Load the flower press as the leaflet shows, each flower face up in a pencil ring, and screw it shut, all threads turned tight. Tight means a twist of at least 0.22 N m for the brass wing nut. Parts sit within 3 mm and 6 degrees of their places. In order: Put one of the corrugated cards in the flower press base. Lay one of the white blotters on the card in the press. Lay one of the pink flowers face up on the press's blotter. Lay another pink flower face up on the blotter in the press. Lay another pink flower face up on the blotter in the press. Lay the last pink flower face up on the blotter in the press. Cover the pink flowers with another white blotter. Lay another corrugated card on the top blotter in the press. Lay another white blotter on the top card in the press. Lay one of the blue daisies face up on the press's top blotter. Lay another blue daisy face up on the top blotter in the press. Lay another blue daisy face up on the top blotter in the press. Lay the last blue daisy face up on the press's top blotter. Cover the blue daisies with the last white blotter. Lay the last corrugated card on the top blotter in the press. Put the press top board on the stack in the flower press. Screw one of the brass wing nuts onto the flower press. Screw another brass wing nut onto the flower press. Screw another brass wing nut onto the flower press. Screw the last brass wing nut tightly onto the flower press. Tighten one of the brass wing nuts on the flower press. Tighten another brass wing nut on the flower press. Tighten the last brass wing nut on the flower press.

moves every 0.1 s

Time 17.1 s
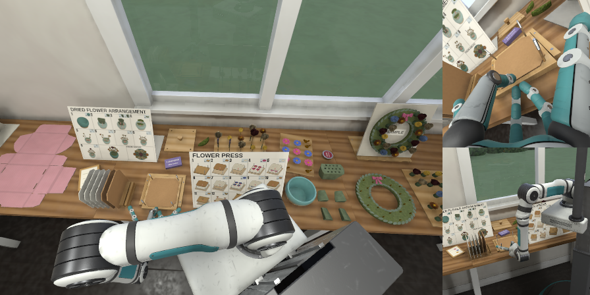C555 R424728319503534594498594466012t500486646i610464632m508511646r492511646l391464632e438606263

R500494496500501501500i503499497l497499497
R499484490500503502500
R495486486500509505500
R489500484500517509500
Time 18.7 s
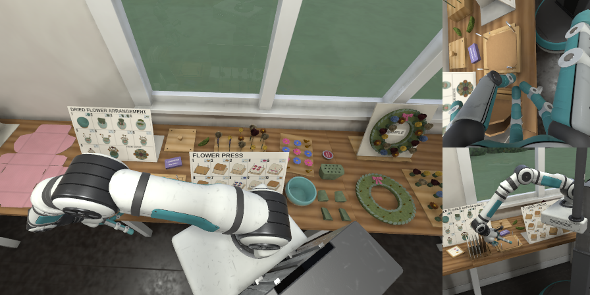C555 R395700314549582531424557469012t500486647i612464630m508511646r492511646l387463629e443584289

R462459520486514516500
R456467525489514517500
R453477530492514517500
R452487533494514517500
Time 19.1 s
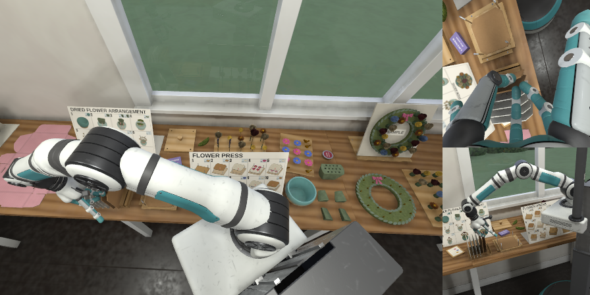C555 R378687322534594509409535477012t500486647i612464630m508511646r492511646l387463629e446581300

R452497534497513517500
R453505534499513517500
R458510530500512516500
R467512525501510513500
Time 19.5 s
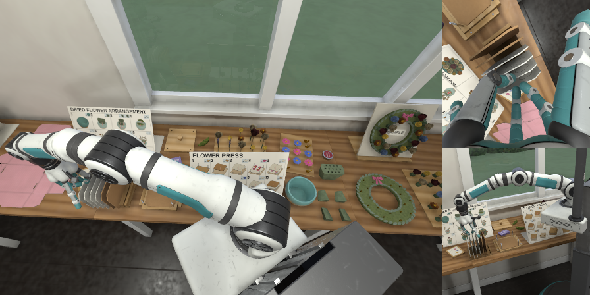C555 R356687337511599500401511495012t500486647i612464630m508511646r492511646l387463629e443595308

R479510516501506509500
R492506506501503505500
hold
hold
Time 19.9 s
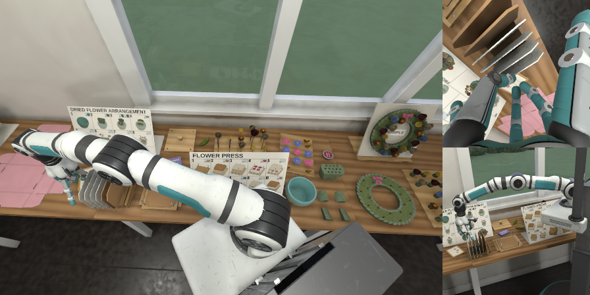C555 R348690342500600500400500503012t500486647i612464630m508511646r492511646l387463629e442601310

hold
hold
hold
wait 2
R502507500
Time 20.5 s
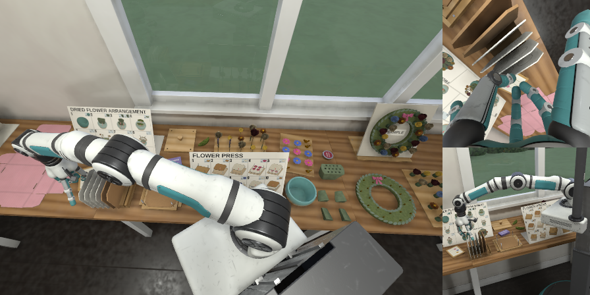C555 R348690342500600500400500503012t500486647i612464630m508511646r492511646l387463629e442601310

R502516500
R502520499
R501516499
R502510499
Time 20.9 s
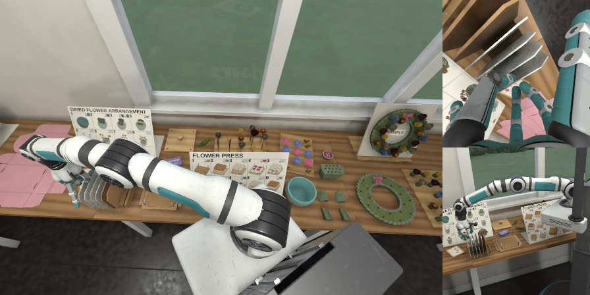C555 R348698342500600500400500503012t500486647i612464630m508511646r492511646l387463629e441606310

hold
hold
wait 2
Rt500502500i501499499m499499500r501499500
R502499500t500506500m497496500r503496500
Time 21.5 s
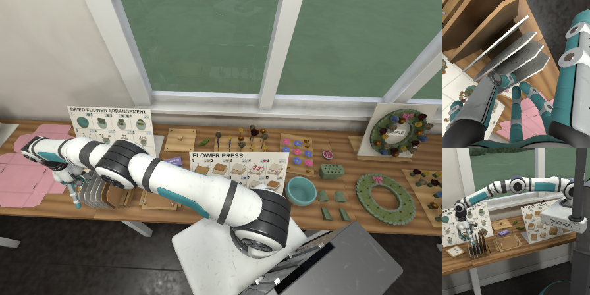C555 R348699342500600500400500503011t500487647i612464630m508511647r492511646l387463629e441606310

hold
R502499499t500506500i501500499m497496500r503496500
R502499499t500506500m496495501r504495501
R502497499t500501500m495495502r505495502
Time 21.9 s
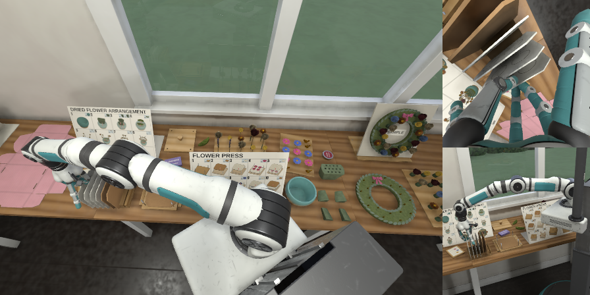C555 R348699342500600500400500503003t500492648i612464630m507508649r493508649l387463629e441606310

R502485499t500504497m497497497r503497497l500500501
R501471499t500510493i499500501m494492492r506493492l504501504
R498457498502498501500t500516490i496501504m491490488r509490488l506502505
R496451496505496501500i493502506r509489490l508503507
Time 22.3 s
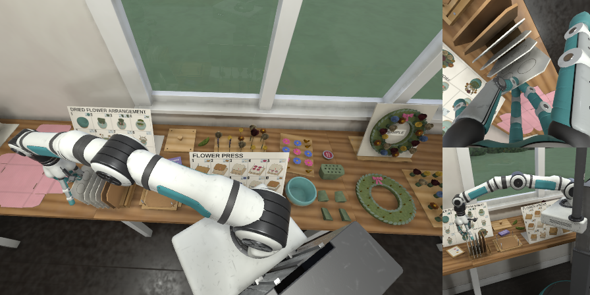C555 R347689342499600501400499502001t500494646i610464632m506507648r494508648l391464633e442600309

R492444492509494501500i493503506m490487490r509488491l507503506
R492441487514491501500i494502505l504502503
R502440483516488499500i495502504l502501502
R518444480517486495500
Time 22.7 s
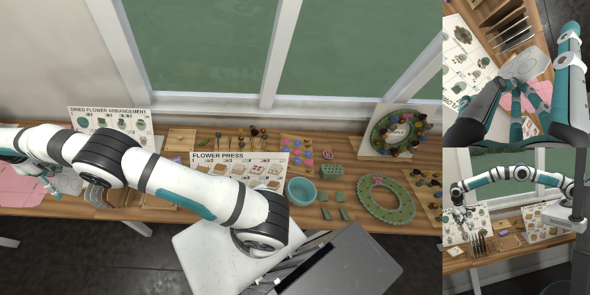C555 R346661337498597522401501486001t500495646i602467639m506508648r494508647l399468639e445585302

R535460478516485490500l503501502
R546479476515485485500
R551500477514485481500
R550516479513486479500
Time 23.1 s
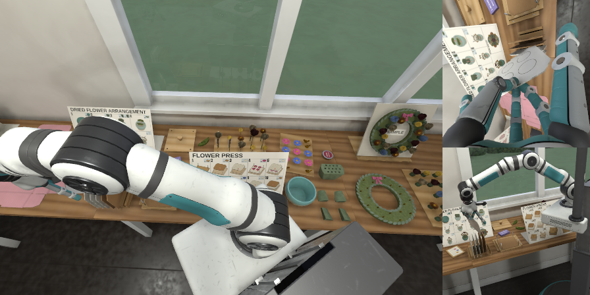C555 R362654329508591541408523468001t500495646i600468640m506508648r494508647l401468641e453566291

R547527482512486478500t500513492i499500500m491487491l502500501
R544533484512486478500
R542536485512486478500
R541538487512486479500i496501502r510488491l502501501
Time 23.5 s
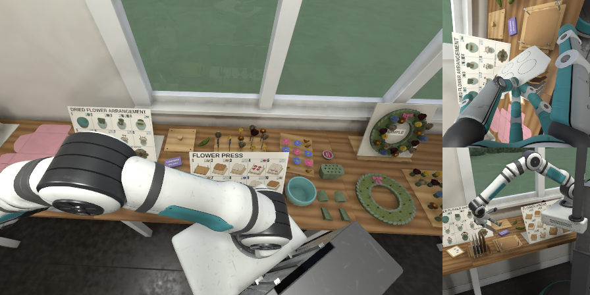C555 R381667323524576560429556458001t500495646i599468640m506508648r494508647l403468642e453566283

R541539490512485480500i494502503
R542538492512484481500
R545537495512483482500i495502503l502501501
R548536497511482483500i495502503l502501501
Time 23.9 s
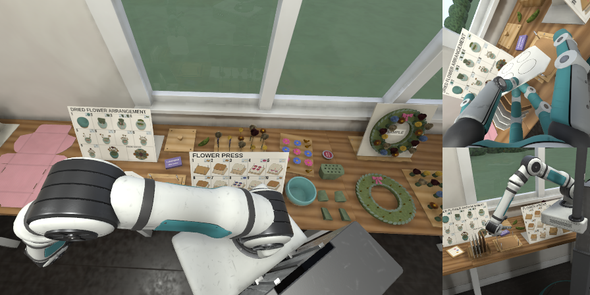C555 R402685320525553581464583457001t500495646i592470644m506508648r494508647l406470643e450571276

R551536499510481484500
R551535501510480486500m490488491l503500501
R546535502509481488500
R538535502508483491500
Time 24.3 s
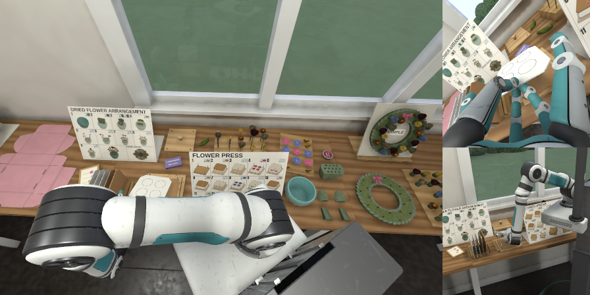C555 R421700321509537592493593463001t500495646i589471645m506508648r494508648l409470644e446578269

R523532503505490495500l502501501
R509527504
R502515503
R501504501499500500500
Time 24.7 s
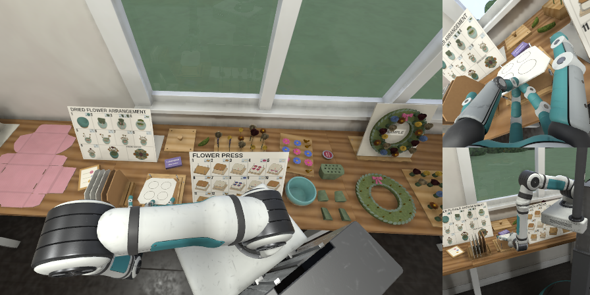C555 R425710322505534594498594466001t500495646i589471645m506508648r494508648l410471645e442588267

hold
R501499500
hold
hold
hold
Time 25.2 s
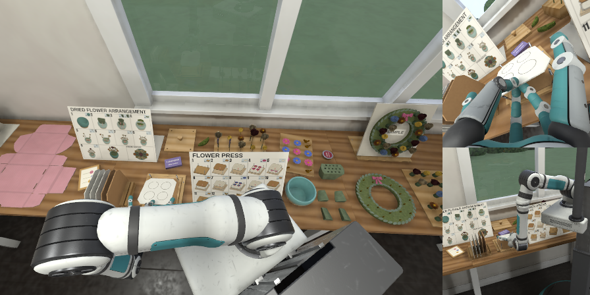C555 R425710322505535594498594465001t500495646i589471645m506508648r494508648l410471645e442588267

R501507506
R501516512501500500500
R501520514501500501500
R501519512
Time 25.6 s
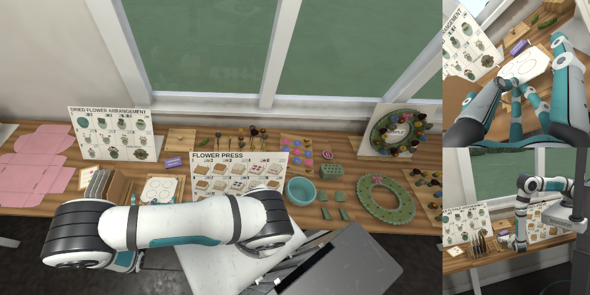C555 R425717326505534594498594466001t500495646i589471645m506508648r494508648l410471645e440594270

R501517509
R502515506t500510494m492491493r508491493
R501509503t500504498m497497498r503497498
Rt500499500m500501500r500501500
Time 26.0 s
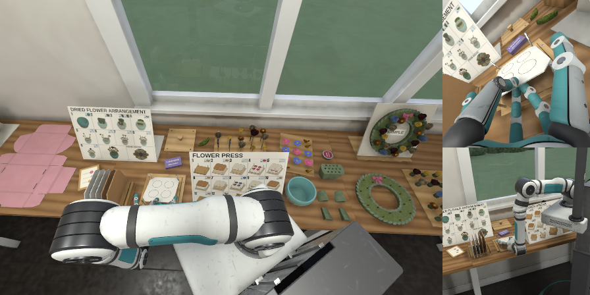C555 R425722329505534594498594466002t500494646i589471645m506509648r494509648l410471645e438600272

hold
Rm500500499r500500499
Rt500499499m500500499r500500499
R501501500t500497499m502502499r498502499
R501507498t500493500i508497496m502503499r498503499l492498496
R501513495i513496492m501502499r499502499l487496492
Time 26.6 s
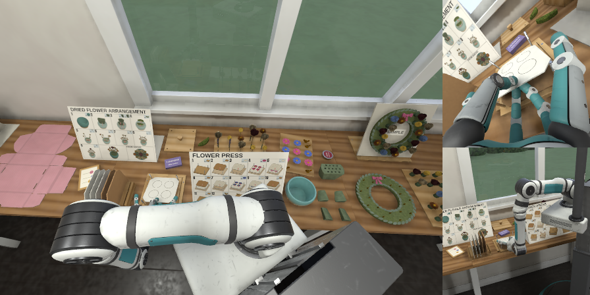C555 R425724328504534594498594466009t500490646i591471645m508511647r492511647l409471645e437601271

R501512492i516495489l482494488
R501507490i514495489r500499500l487496491
R500504489i511496491m500499500r500499500l490497492
R500503488l494498495
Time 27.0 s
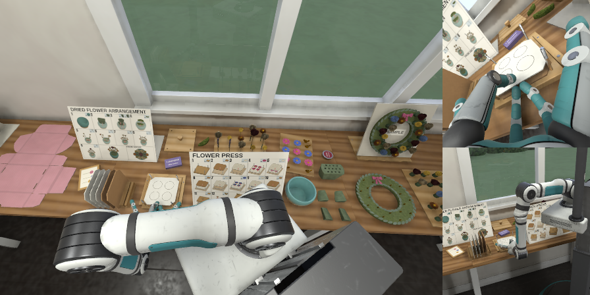C555 R425727325504534594498594466013t500486646i607465634m509512647r491512647l393465634e437606268

R501502486i504499497l496498496
R501501485
R501500490i501500499
Rl499500499
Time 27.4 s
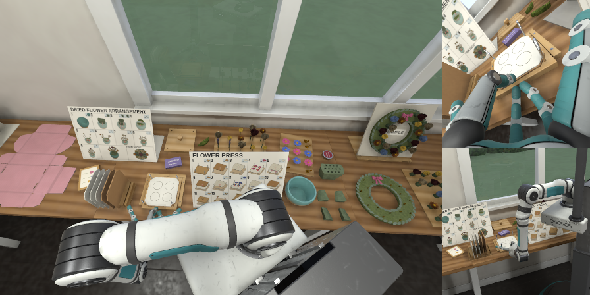C555 R424729319504534594497594466012t500486646i612464630m509511647r491511647l388463630e438607264

Ri501500499
hold
hold
hold
R501484498500502501500t500496501m502503500r498503500
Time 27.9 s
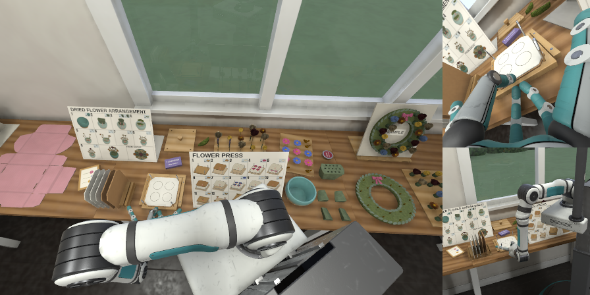C555 R424729319504534594498594466012t500486646i613464629m509511647r491511647l387463629e438607264

R501468498501505504500t500493501m504506500r496506500
R503460509501512510500t500490500m506509500r494508500
R505458522502519516500t500489500m507510500r493510500
R505461529502522519500
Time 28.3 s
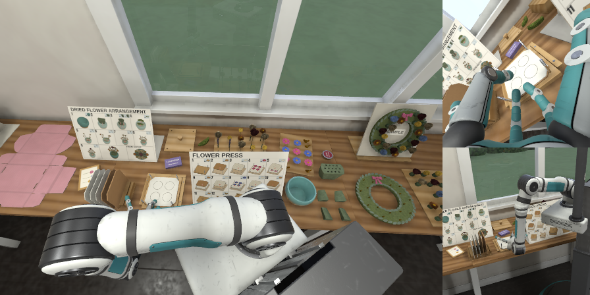C555 R426713323515534593479593470031t500476647i613464629m514519647r486519646l387464629e440593269

R505466530502523520500t500495500
R505471530501523520500
R504475531501522520500
R504479533502522520500
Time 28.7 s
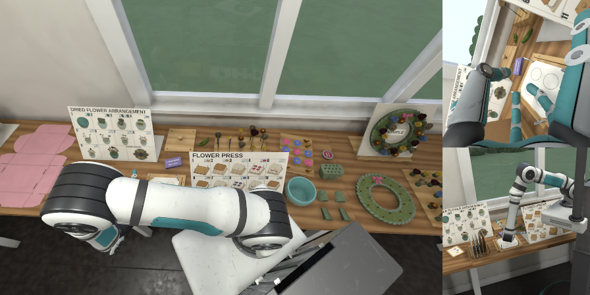C555 R428701336535540585444581484041t500471647i613464629m517523647r483523646l387464629e444580282

R505481535502523520500
R506483536502523520500
R507485537503522520500
R509486538504522520500
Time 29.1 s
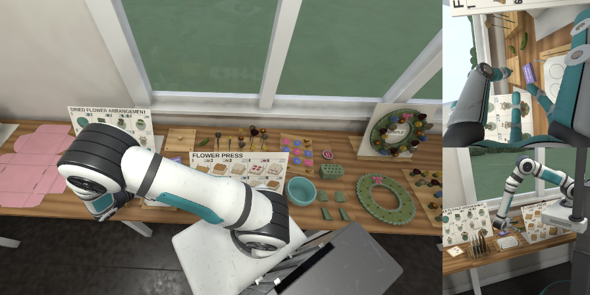C555 R430695349547549573423563507042t500471647i613464629m517523647r483523646l387464629e450573296

R511487538504522519500
R513487539504522519500
R515488540504523519500
R519488540505523518500
